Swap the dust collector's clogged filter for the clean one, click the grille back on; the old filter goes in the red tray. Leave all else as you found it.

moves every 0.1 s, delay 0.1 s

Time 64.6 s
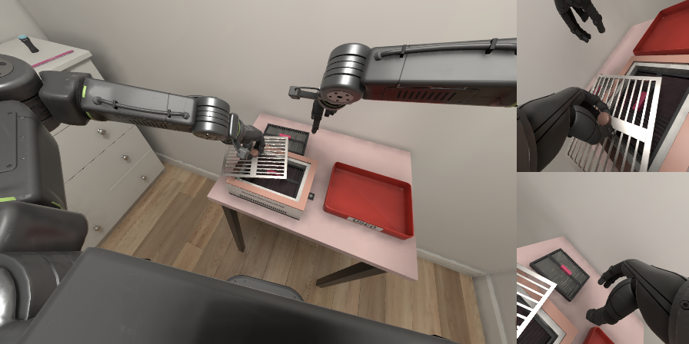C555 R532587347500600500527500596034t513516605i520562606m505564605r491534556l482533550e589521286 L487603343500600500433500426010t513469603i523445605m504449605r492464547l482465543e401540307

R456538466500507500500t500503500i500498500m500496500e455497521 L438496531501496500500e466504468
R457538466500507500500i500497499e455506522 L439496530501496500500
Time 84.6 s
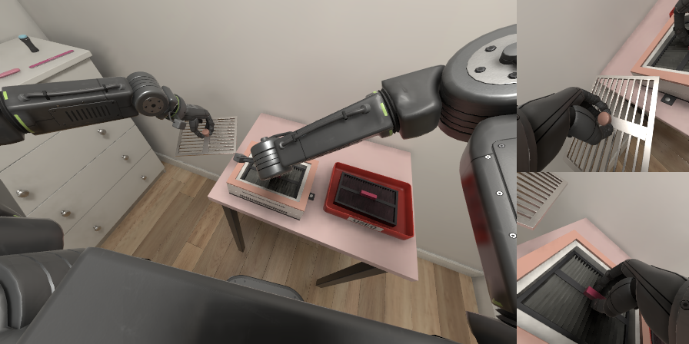C555 R511613331497600501542500591012t513526605i521550606m506551605r492536547l482535543e566526297 L458602358499600499437498422010t514470603i523445605m504449605r492464547l482465543e388542294

R528474492500493500500t500490500i500513500m500511500e532477483 L553500471494511505500
R542479489500490499500t500485500i500516500m500515500r500498505l500498504 L559500468493512505500
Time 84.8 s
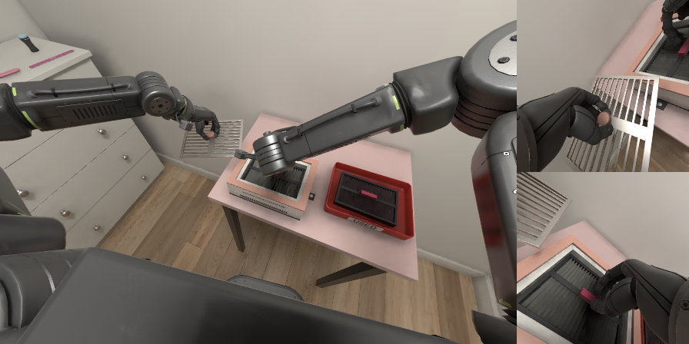C555 R515607331497600501539500592022t513521605i521556606m506556605r492536547l481535543e570523295 L467602354496600495432493427010t514470603i523445605m504449605r492464547l482465543e392540298

R555485485500487499500t500482500i499518500m500518501r500499504 L561501467492513506500t499496499e540486535
R561487483500485499500i499514499m500515500r500500505l501499505 L562501467492513506500e547484536
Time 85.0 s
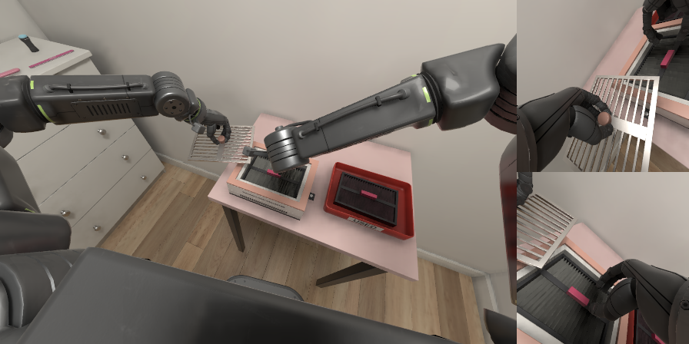C555 R520604329497600501534500594037t513514605i521564606m506564605r492535550l481534545e579519291 L474602350493599492429489431010t514470603i523445605m504449605r492464547l482465543e398538304

R563487482500485499500r500499504e570495456 L562501467492513506500
R563487482499485499500r500499504l501500503e577511449 L561501466492513506500t500496499
